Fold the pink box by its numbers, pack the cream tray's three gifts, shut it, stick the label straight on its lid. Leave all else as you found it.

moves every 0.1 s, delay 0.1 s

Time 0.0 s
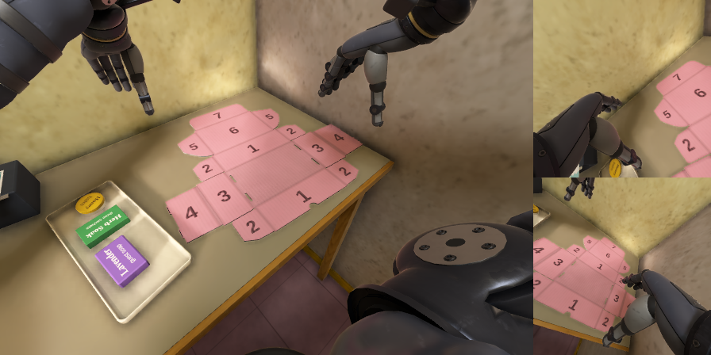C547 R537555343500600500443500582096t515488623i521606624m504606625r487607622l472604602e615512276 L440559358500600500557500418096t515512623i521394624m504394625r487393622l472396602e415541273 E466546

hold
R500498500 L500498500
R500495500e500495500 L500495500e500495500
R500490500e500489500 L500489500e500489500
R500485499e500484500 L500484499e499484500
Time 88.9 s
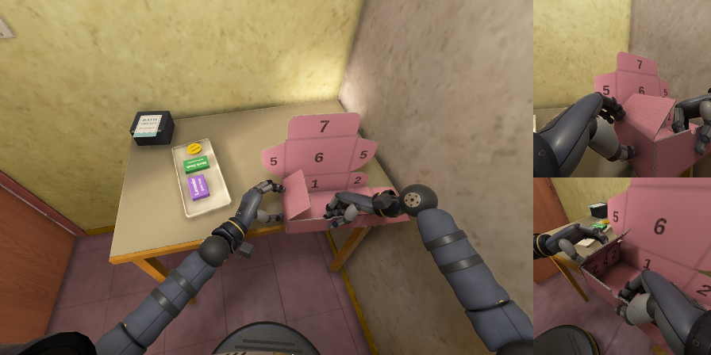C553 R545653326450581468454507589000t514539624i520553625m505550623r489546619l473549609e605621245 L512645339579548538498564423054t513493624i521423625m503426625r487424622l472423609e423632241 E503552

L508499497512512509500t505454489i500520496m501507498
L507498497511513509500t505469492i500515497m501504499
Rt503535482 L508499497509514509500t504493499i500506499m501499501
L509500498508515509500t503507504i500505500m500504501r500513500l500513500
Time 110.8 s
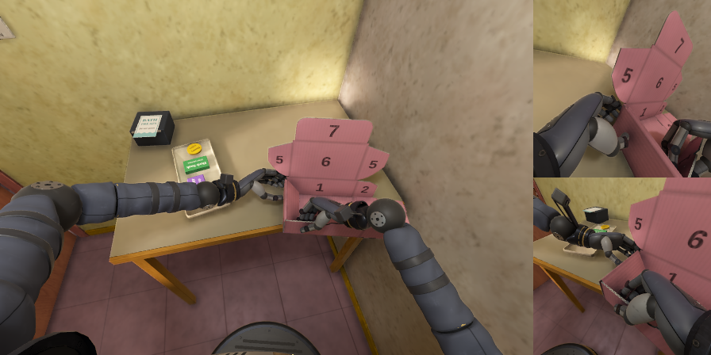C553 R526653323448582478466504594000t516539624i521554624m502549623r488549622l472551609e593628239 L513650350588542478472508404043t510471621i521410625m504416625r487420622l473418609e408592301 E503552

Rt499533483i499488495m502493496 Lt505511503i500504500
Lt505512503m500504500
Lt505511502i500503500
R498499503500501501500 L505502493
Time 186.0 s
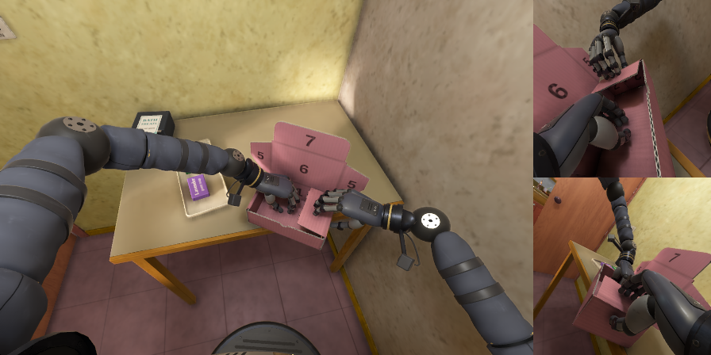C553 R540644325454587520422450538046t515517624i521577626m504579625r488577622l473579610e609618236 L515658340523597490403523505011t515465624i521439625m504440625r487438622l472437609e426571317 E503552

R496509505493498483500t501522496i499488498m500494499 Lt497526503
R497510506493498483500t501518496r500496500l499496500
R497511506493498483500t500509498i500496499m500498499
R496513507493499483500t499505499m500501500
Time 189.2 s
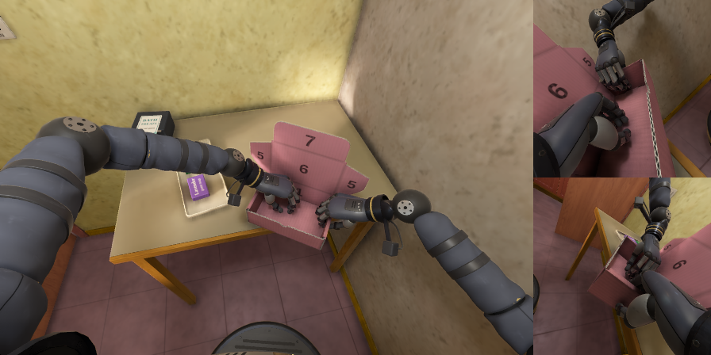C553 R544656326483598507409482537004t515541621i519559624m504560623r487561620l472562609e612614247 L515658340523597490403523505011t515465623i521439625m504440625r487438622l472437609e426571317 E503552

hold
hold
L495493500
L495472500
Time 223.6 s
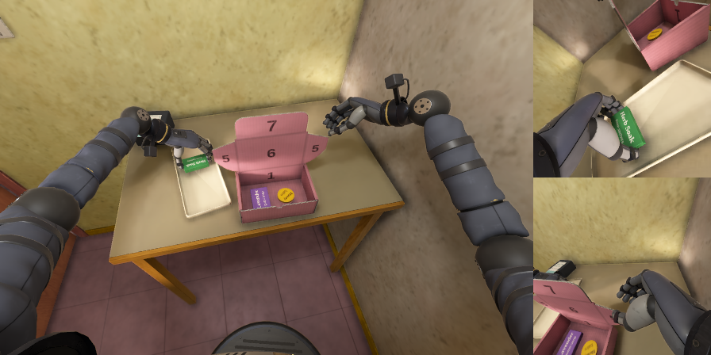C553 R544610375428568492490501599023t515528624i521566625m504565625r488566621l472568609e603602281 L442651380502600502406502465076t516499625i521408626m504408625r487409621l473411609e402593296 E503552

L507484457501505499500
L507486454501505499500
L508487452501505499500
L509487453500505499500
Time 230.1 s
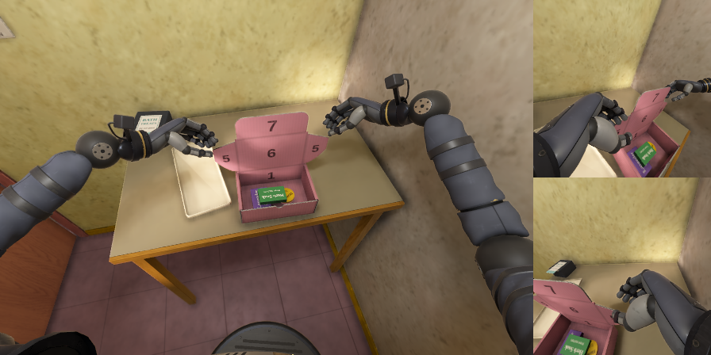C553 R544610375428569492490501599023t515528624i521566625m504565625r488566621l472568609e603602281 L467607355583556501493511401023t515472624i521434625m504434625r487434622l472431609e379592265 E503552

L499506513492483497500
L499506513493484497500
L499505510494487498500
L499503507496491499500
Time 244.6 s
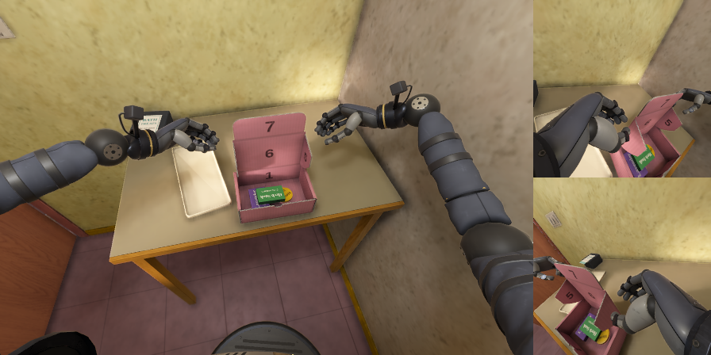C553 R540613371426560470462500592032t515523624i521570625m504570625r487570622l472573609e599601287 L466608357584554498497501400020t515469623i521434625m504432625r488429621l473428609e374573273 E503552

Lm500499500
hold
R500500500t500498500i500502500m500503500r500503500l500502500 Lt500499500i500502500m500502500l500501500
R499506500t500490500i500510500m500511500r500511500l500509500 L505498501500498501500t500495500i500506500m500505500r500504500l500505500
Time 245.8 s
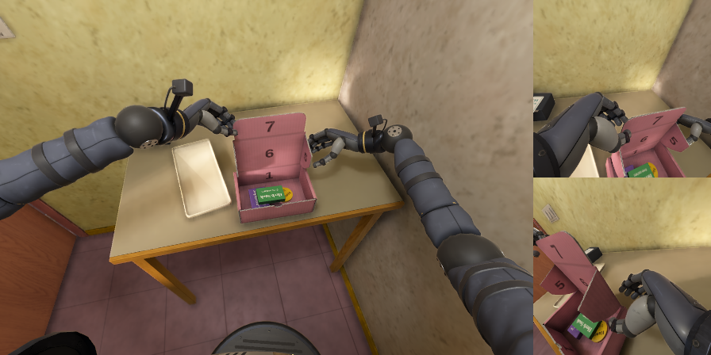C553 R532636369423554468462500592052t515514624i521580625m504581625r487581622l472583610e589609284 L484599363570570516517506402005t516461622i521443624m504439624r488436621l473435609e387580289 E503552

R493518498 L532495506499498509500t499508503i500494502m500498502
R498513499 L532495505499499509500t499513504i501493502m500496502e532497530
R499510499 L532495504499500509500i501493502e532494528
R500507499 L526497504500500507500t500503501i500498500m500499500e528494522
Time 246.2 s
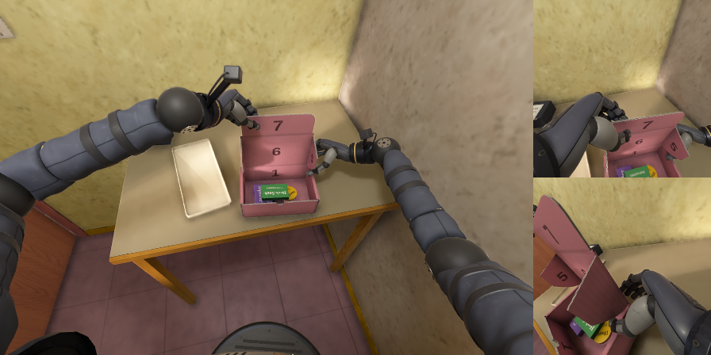C553 R530643369422553467462500592052t516513624i521580625m504581625r487581622l472583610e586611284 L498597366559579516518507402018t515470624i521437626m504437625r488436621l473435609e401579302 E503552

L518498503500500505500e521496515
R500502500t497500500 L509498501500500503500i500501500
Lt500499500i500501500
Rt495499500
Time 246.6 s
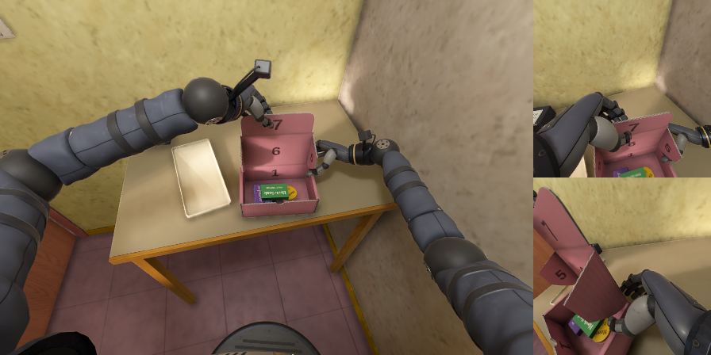C553 R530643369422553467462500592052t518514624i521580625m504581625r487581622l472583610e586611285 L502597367555582516517508402018t515470625i521437626m504437625r488436621l473435609e406578306 E503552

Lt500497500i500502500m500502500l500501500
Rt495500500 Lt500494500i500505500m500505500r500504500l500504500
Rt494500500 Li500505500m500505500
Lt500494500i500506500m500505500r500504500l500504500
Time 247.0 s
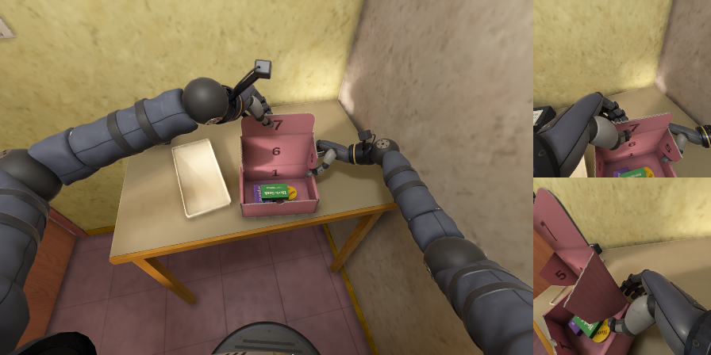C553 R530643369422553467462500592052t517513624i521580625m504581625r487581622l472583610e586611285 L502597367555582516517508402008t515465625i521441626m504441625r488439621l473438609e406578306 E503552

Lt500495500i500506500m500505500r500504500l500504500
Rt494500500 Lt500495500i500506500m500506500r500504500l500504500
Rt493500500 Lt500495499m500502499r500505500l500505500
Lt502484493i499508496m500504497r500508500l500507500
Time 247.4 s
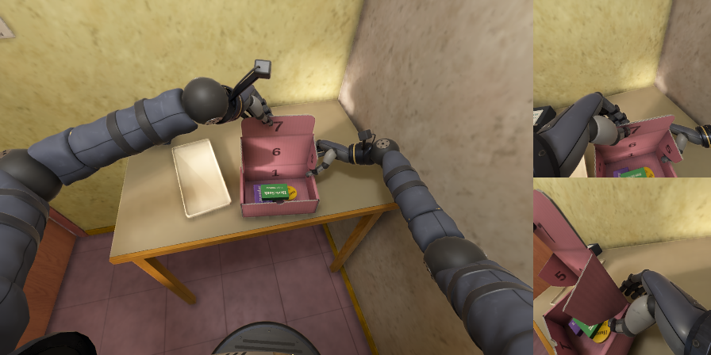C553 R530643369422553467462500592053t516513625i521580625m504581625r487581622l472583610e586611285 L502597367555582516517508402000t515462625i521447626m504445626r488444621l473443609e406578306 E503552

Lt504471486i499514493m500507496r500506499l500502500
Rt493501500 Lt505463480i499517491m501509496r501505498l501502499
Lm501507496r501506497l501503499
Lm501508496l501503499
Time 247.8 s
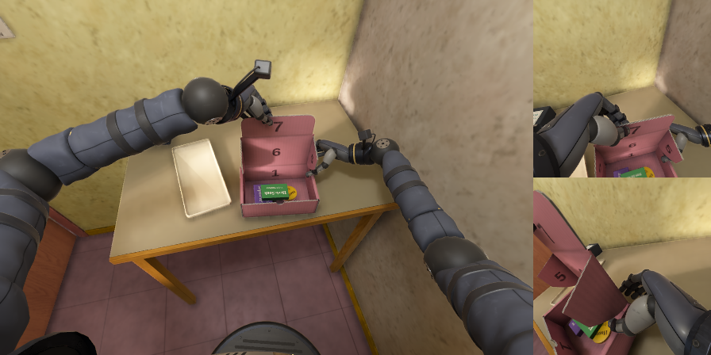C553 R530643369422553467462500592052t516513625i521580625m504581625r487581622l472583610e586611285 L502597367555582516517508402000t514460624i518448625m505447625r487446622l472444609e406578306 E503552

L500501501i502517492m500508496
R505499499501503500500
R511493497501508500500t493501499e517505484 L500501501499499500500
R513494497500508500500e518505483
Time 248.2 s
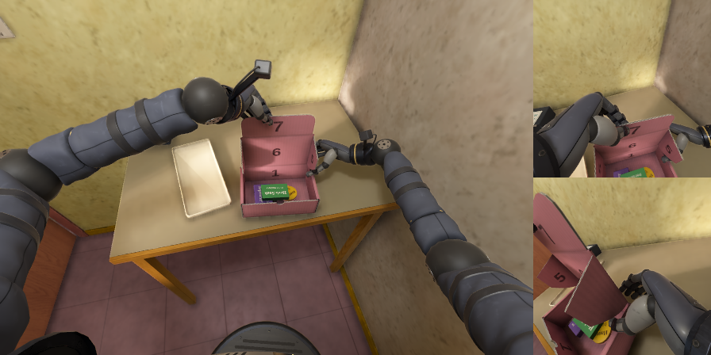C553 R532642369420554472467500594050t513515625i521580625m504581625r487581622l472583610e589612281 L503597367555582516517508402000t515460624i519448625m504447625r487446622l472444609e407578306 E503552

R513498497500506501500e511504489
R508504499t496497499
R504509500t496496499
R502510500500500499500 L499501500501499500500
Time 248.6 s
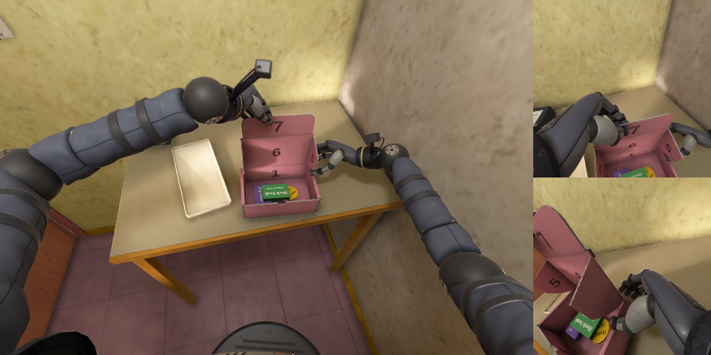C553 R535641369418553476472500596050t517516624i521580625m504581625r487581622l472583610e592613279 L503597367555582516517507402000t515459624i519448625m504447625r487446622l472445609e406578307 E503552

R501509499t492496499 L500501499502499500500
L500502497507499500500
Rt488496500 L500502495512499500500
Rt487495500 L500503493516500501500
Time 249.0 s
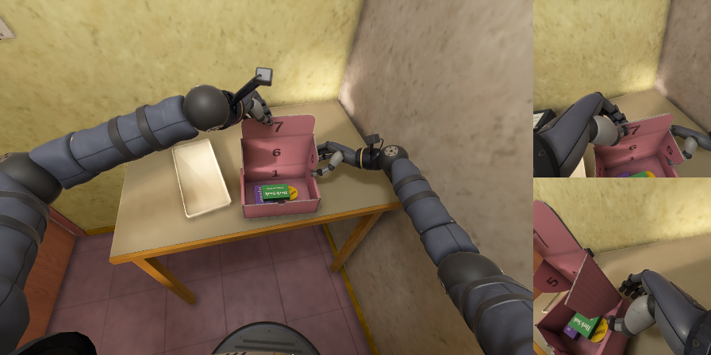C553 R535642369418553476472500596050t520515624i521580625m504581625r487581622l472583610e591613279 L503597366555580525517518403000t515459624i519447625m504447625r487446622l473445609e405581305 E503552

Rt486495500 L500503493518500501500
Rt485495499 L500504492518499501500t504467482i500519491m500507497l500501500
Rt484495499 L500504492518499501500e497516490
R501506499t483495499 L500505492519499501500e497517489
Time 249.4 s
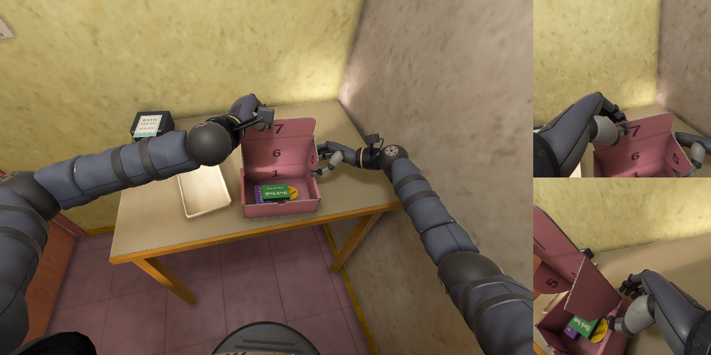C553 R535642369418553476472500596051t519515624i521580625m504581625r487581622l472583610e591613279 L503597363553572545517543411000t516458624i521446626m504446625r487447621l473445609e404587301 E503552

Rt482494499 L500506492519499501500e498519487
L500507492519500501500
Rt481494498 L500508493519500501500t502469483i498522489l500502499
Rt481494498 L500509493519499501500
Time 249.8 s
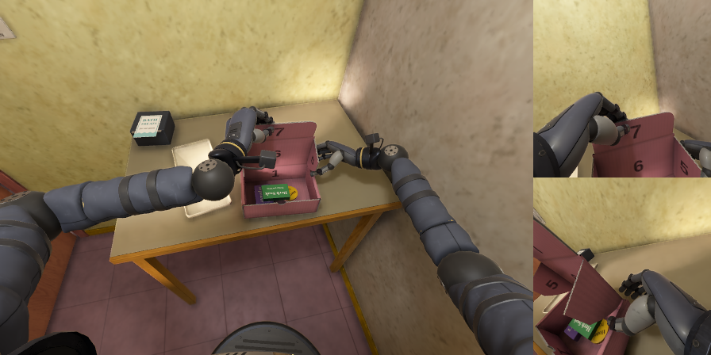C553 R535642369418552476472500596051t518514625i521580625m504581625r487581622l472583610e591613279 L503599360552557564516567427000t517457623i521444626m504446625r488448621l473446609e403595295 E503552

Rt480494497 L500510493519499501500e501517487
L500512494519500501500t500470484i498524489
Rt480493497 L500514495519500502500
L500515496518499501500
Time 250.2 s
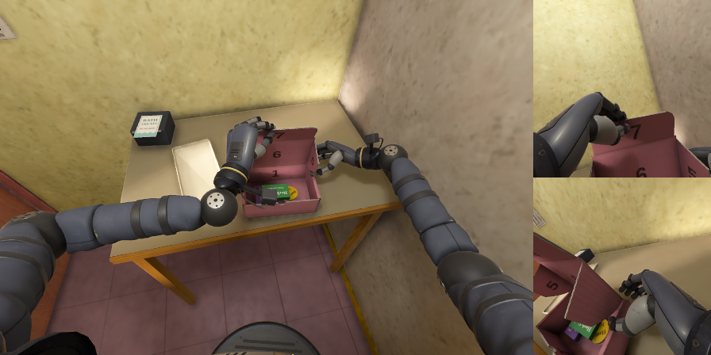C553 R535642369418552476473500596051t517515624i521580625m504581625r487581622l472583610e591613280 L503601357551538577514585449000t517456623i521443627m503446625r488448621l473446609e404602290 E503552

Rt480493497 L500517496518499501500t499472485i498526488m501508496r501504498
Rt480493497 L499518497518499501500e506510495
Rt479492497 L499520499518500501500
L499521500518500501500
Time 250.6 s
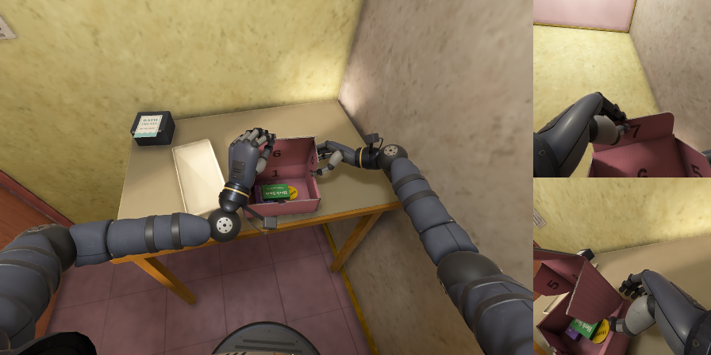C553 R534642369418552476473500596051t516515624i521580625m504581625r487581622l472583610e591613280 L504604354550516585512596475000t517456623i521444626m504445625r488447621l472445609e406606288 E503552

L499522500518499501500t499472485l502503499
Rt479492497 L499523501516499501500
L499523501513499502500t499473486i499520490m501508496l502503499
L498520500508498504500t500487495i500509497m500504499r500503499l501502500
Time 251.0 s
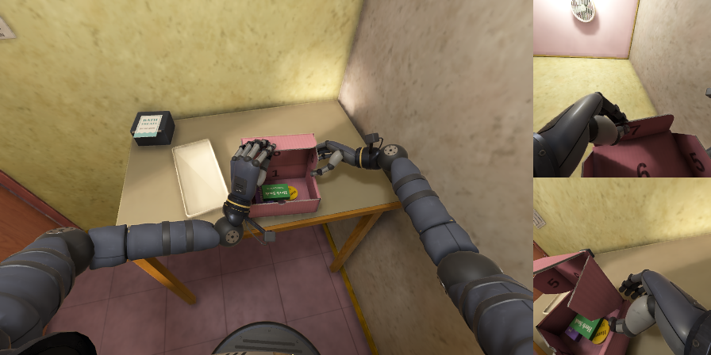C553 R534642369418552476473500596051t516514624i521580625m504581625r487581622l472583610e591613279 L504610353550497587510599497000t515458624i520446626m504445625r488445622l473443609e410609288 E503552

L498515500502496505500t501499500i500498501m499500500r500501500l500501500
L498512499498495505500t501500500i500496501m500498500r500500499l499499500
Rt479492497 L498510497496494505500t501501499i500496500m500498499r501499499l500498500
L499511496495492503500t500502499i499495500m500497499r501498499l499495500
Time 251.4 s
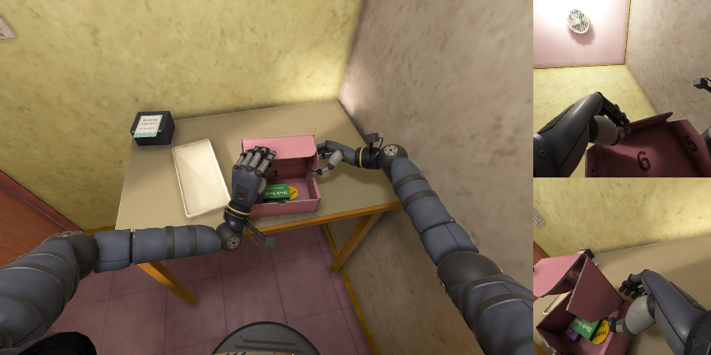C553 R534642369418552476473501596052t516514624i521580625m504581625r487581622l472583610e591613279 L504615352546498589502600502002t516460625i521444626m504442626r487441623l472441610e412611287 E503552

Rt483493499i500498500m500499500r500498500 L500512495495490502500i499497499m500500499r500502499l500499500
R506504500t495506500i500490500m500490500r500490500l500492500 L502511494496490501500t499509500i500493499m500494499r500495499l500496499
R508497503502500497500t498510500i500488500m500488500r500488500l500490500 L501510494496490500500t499512501i500491500m501491499r500491499l500491499
R512482510502502496500t498510500i500489500m500488500r500488500l500490499 L501508495496492500500m501491498r500493498l501493499
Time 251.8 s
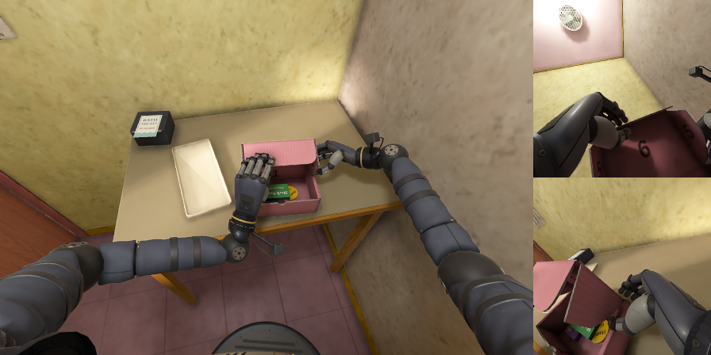C553 R536641369419554477473501596039t517517625i521571625m504572625r487572622l472576610e592613279 L504620348532505595500600495019t515468624i521435625m504433626r488431623l472434609e415616282 E503552

R513467516502503495500t498511500i500496500m500495500r500495500l500491499 L501506497496494500500i500497500m501495498r500497497l500495500
R508458520503503494500t500503500i500496500m500496500r500497500l500495500 L501504497497495500500r500501498
R502457523503502492500t500504500l500497500 L501504497497496500500t500501500r500503498
R495461522502502492500t500504499 L501504497497496500500i501502500m499503501r500504499
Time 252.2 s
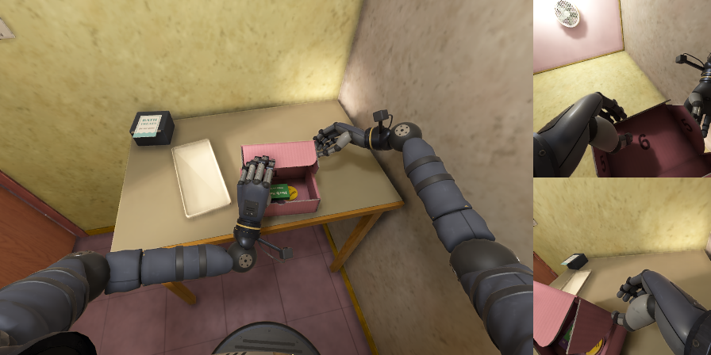C553 R539626377424562482477500597024t515526625i521565625m504565625r487566622l472568609e595605285 L504621347525509596500600491030t515474625i521430626m505427624r488427621l472429609e417619279 E503552

R489467518501502493500t500501500i500500501r500499500 L501504498496496500500i501502499m499504501r500505500
R477478507501501493500t500504499i500499500m500499500 L501504498496496500500i501503499m499504501r500505500e505503499
R466489496502500493500t500501500i499500500m499500500 L501504497497496500500m500505500r500505500
R465498485502500495500i500500499m499500500 L500504497497496500500i500501500m500505500r500506500
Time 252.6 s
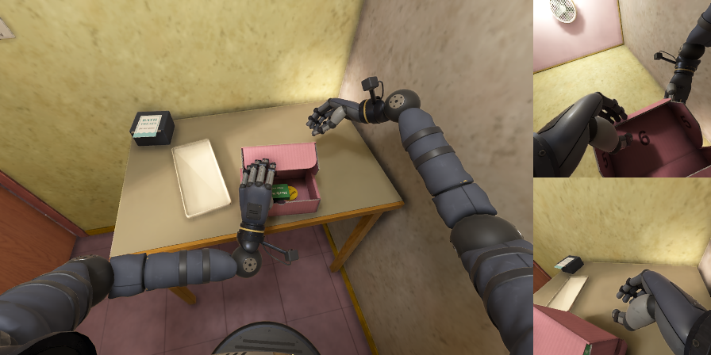C553 R530616381430570485478500598019t515530624i521564625m504564625r487565622l472568609e594600290 L504623345520513597501599487028t515474625i522433625m504429626r487429621l472429609e418620278 E503552

R473503478501500496500t500499500i500501500m500501500 L500505496496497500500i499499500m500506499
R483506474501500497500m501500500 L501506496495498500500r500505499
R490508472500500498500 L501506496495499500500r500505499
R495508475500500498500e513506485 L501506497495500500500m500505499
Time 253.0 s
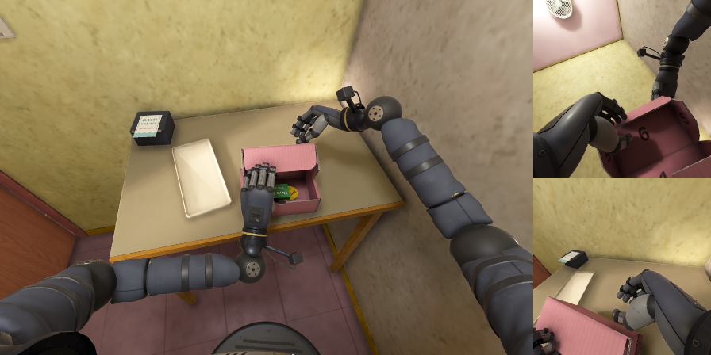C553 R522618370434574486479500598020t515530624i521565625m504565625r487565622l472568609e596605285 L504624343517519597501598481027t515474625i521432625m504432626r487433621l472429609e419621276 E503552

R497506481 L500504498m500503499
R497504489t500497501 L500502500498500499500r501500500
Rt500497501 Lm500501500r500497501
Rt500497501 L500501501499500500500m501500500r500496501
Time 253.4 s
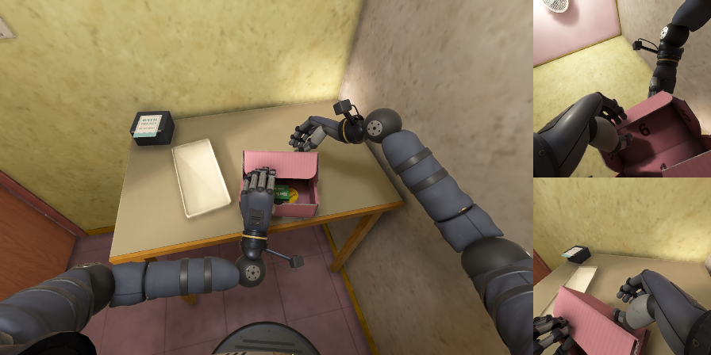C553 R521619365435575486478500598020t515530624i521565625m504565625r487565622l472568609e599605282 L504625342517521596502598478026t515474625i521432625m504434625r488434621l472429609e419622275 E503552

Rt500497501
R500501500t500497501 Lm500499500
R500502496500504498500 L500504498496503500500
R499503490501508496500 L500509494491507500500
R497505485501508494500t500497500 L501513491487506501500
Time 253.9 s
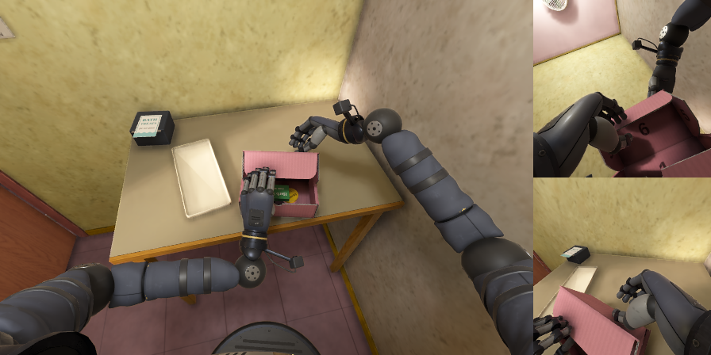C553 R521620364436576488482500598020t515530625i521565625m504565625r487565622l472568609e600606280 L504627341520526595501596474027t515474625i521432625m504432625r488432622l472429609e416621274 E503552

R496506483501505492500t500496500 L502515490485503501500
R496508484501503491500 L503515491485500501500
R496510485501501491500 L504515492485499502500m500500501
R497509488501500492500 L504512494487498502500
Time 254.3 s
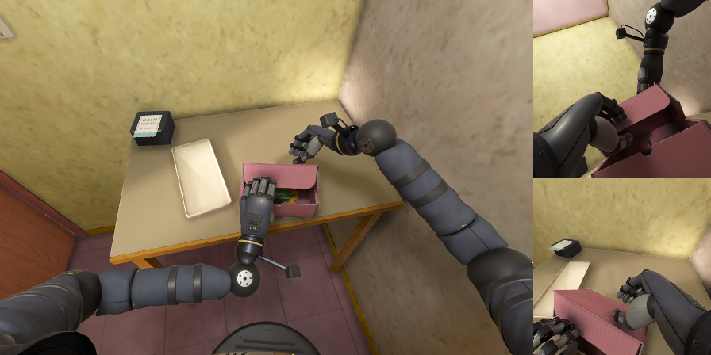C553 R520622358445583494489500599020t515530624i521565625m504565625r487565622l472568609e601608278 L505634337522545587499589454027t515474625i521432625m504433625r488432622l472429609e415622271 E503552

R498507492501500494500t501495501 L502508497491499501500e503501500
R499504495500500497500 L501504499495499500500m501498501
hold
Rt500494501
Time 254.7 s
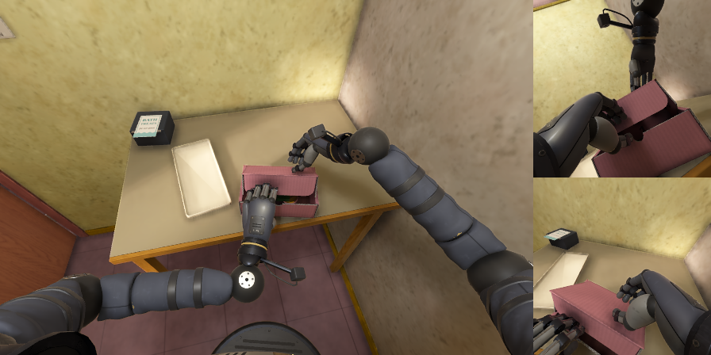C553 R520625354451587495489500599020t515530624i521565625m504565625r487565622l472568609e601608277 L506637335520555581499583444026t515474625i521432625m504433625r488432621l472429609e416623270 E503552

R500501500 Lm500497501
hold
Lm499496501r500499500
R499504497500500497500t500494502 L500503500499501500500
R498509493501500494500t499493502 L499509498497501501500
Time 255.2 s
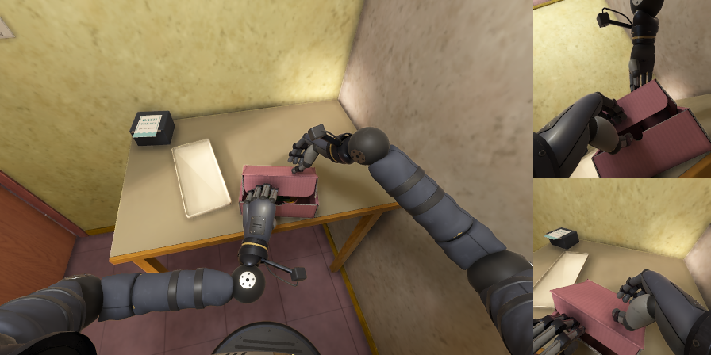C553 R520625354451587495489500599020t516530624i521565625m504565625r487565622l472568609e601608278 L506637334520555581499583444026t515474625i521432625m504433625r488432621l472429609e416623270 E503552

R497512491501500491500 L498510495497500501500m500495501r500499500
R497514490501500490500 L498508493498500500500
R497515491501500488500 L497501489m500494501
R497517491501500486500 L495491485499500500500
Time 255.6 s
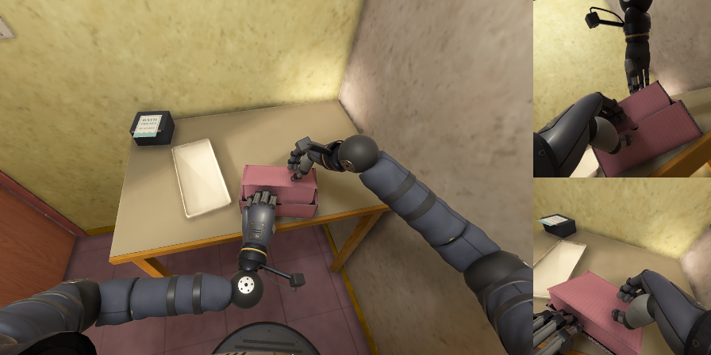C553 R519631350465594497489500599022t516528625i521565625m504565625r487565622l472568609e599609278 L505641331520559578498580440028t515474625i521432625m504430625r488431621l472429609e415624268 E503552

R497516492502500487500 L490482484m500500501
R498516493504500488500t498496500 L482477487m500503500e480491497
R498515495506499490500 L475474491e474486499
R498514496507498492500t498498499 L471473496m500502499e470483499
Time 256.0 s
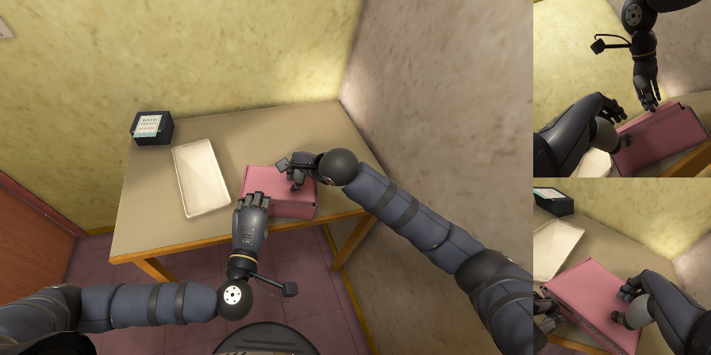C553 R519637348481598501489497599024t515526625i521565625m504565625r487565622l472568609e597610279 L499633325520560578498580440028t515474625i521432625m504430626r488431621l472429609e410622266 E503552

R499512497506498494500 L475479499
R499509498505499496500t498500499 L484486500
Rt499500500 L492493500
Rt499501500
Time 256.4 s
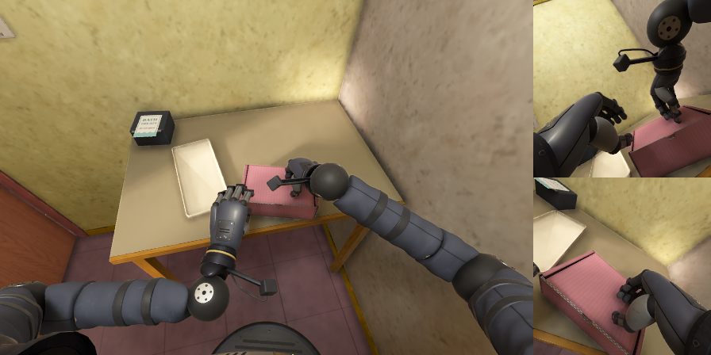C553 R519641347489599509486490599024t514526624i521565625m504565625r487565622l472568609e596612278 L490625325520560578498580440027t515474625i521432625m504432625r488431621l472429609e399615266 E503552

R501504501
Rt500501501
hold
Rt500502501
hold
Rt500502500 L500501502
hold
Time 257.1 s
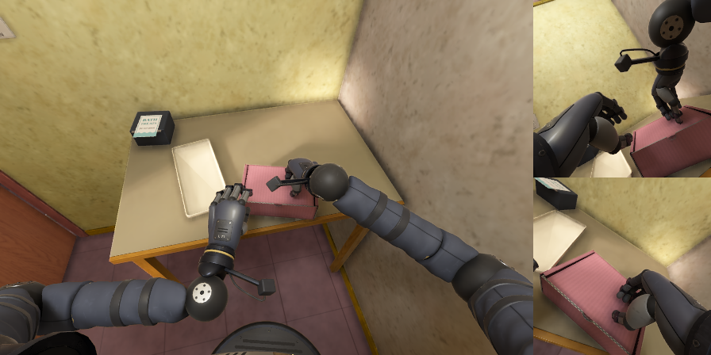C553 R519640347489599509486490599022t514528625i521565625m504565625r487565622l472568609e596612278 L490625325520559578498580440027t515474625i521432625m504432625r488431621l472429609e399615265 E503552

hold
R504494504498500500500t501502499 L484503514500499500500t500502500i500498501m500499500r500499500l500499500
R509483509496502500500 L467506527499497501500m500498500l500498500
R515480516492504499500 L460506533499497502500t500502500i500499500r500499500e473474503
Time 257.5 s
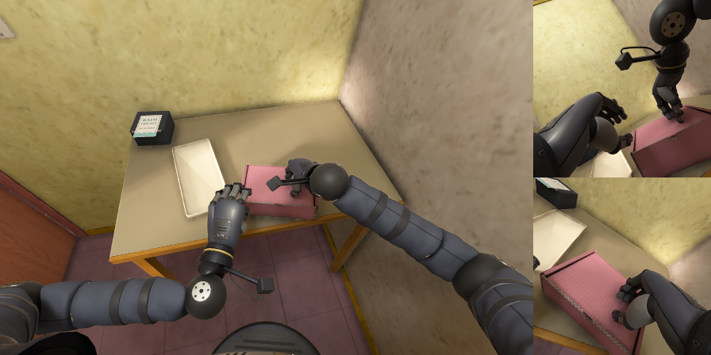C553 R520638348489599506487492599021t515529624i521565625m504565625r487565622l472568609e596610279 L485626329519560578498580440029t515475625i521431626m504431625r488431621l473429609e393611265 E503552

R519487519487505499500t500499500 L460506531499497501500r500499500e476474503
R521491520485506499500 L460506530499497501500e479475501
R520494518486506499500 L462506530499496502500e482478500
R513496511491503500500 L461506531499496502500e485480500
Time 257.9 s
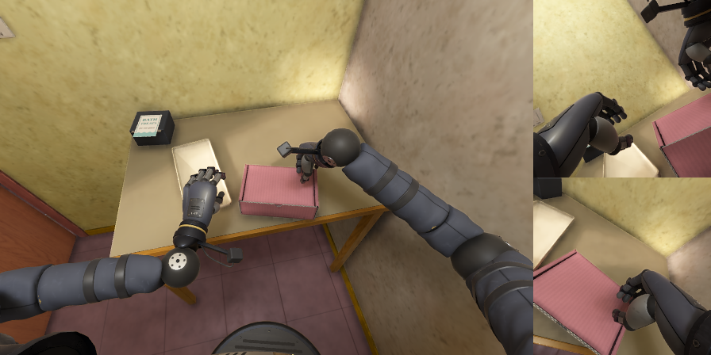C553 R528633355490599489495511599021t515529624i521565625m504565625r487565622l472568609e594603287 L468629342514561578499579438031t515476625i521430625m504430625r488430621l473427609e384600266 E503552

R506498505496501500500 L461506531499497501500e487482499
R502499501498501500500 L461506530499497501500e488483499
L461506530499496502500e491485501
L461506530499496502500
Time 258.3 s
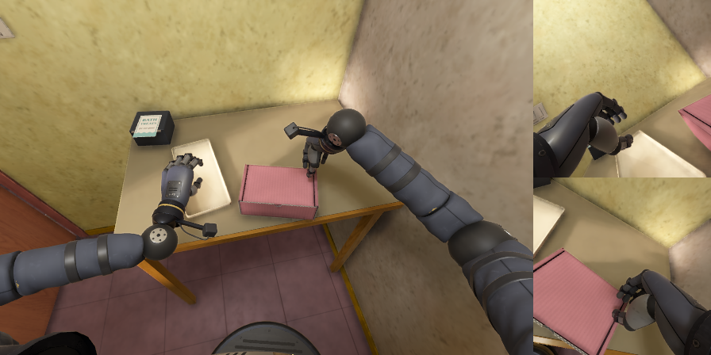C553 R531632357490598482497518598021t515529624i521565625m504565625r487565622l472568609e594602288 L453631354510563577501578437031t515476625i521430625m504430625r488429621l473427609e380595265 E503552

L461506530500497501500
L461506530499497501500
R500500500 L461506531499496502500
L461506531499496502500
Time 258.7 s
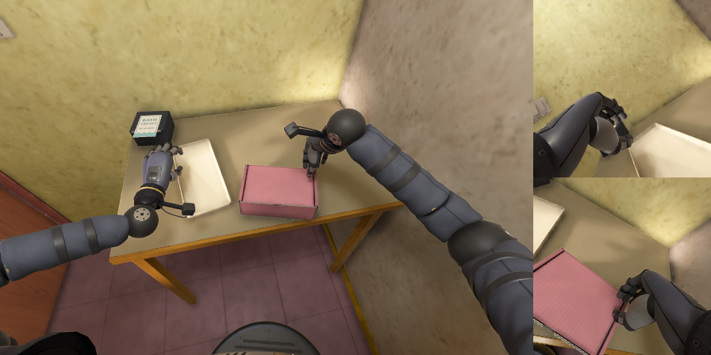C553 R531633357490598482497518598021t515529624i521565625m504565625r487565622l472568609e594602288 L435634367505564577502577436031t515476625i521430625m504430625r488429621l473427609e378590266 E503552

L462506530499497501500e501496508
L461506530499497501500e502496509
L461506530500496502500e505500511
L462506530499496502500
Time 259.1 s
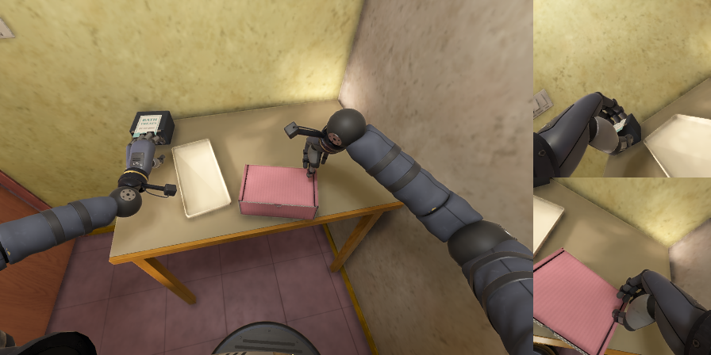C553 R531633357490598482497518598021t515529624i521565625m504565625r487565622l472568609e594602288 L416637382499565576504576435031t515476625i521430625m504430625r488429621l473427609e379589270 E503552

L464506528499497502500
L471504522499498501500
L480502515500498500500
L491501507
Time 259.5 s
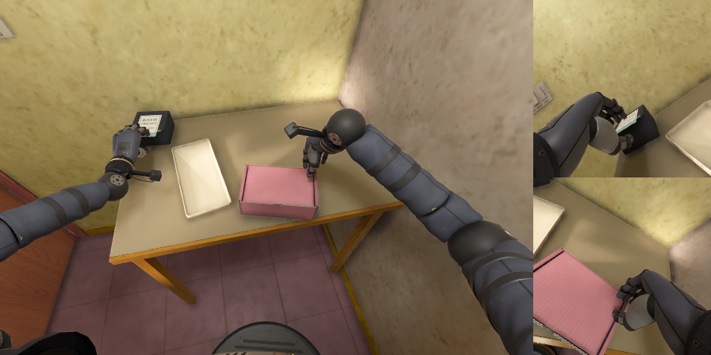C553 R531633357490598482497518598021t515529624i521565625m504565625r487565622l472568609e594602288 L402639393495566575505575434031t515476625i521430625m504430625r488429621l473427609e382590274 E503552

L498501502500499501500
L500500500
hold
hold
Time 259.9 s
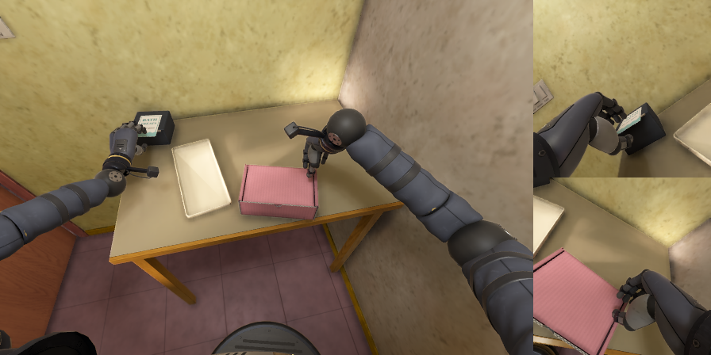C553 R531633357490598482497518598021t515529624i521565625m504565625r487565622l472568609e594602288 L400640394493566575505575434031t515476625i521430625m504430625r488429621l473427609e382590274 E503552

hold
L500499499
hold
L500499499
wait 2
L500505509
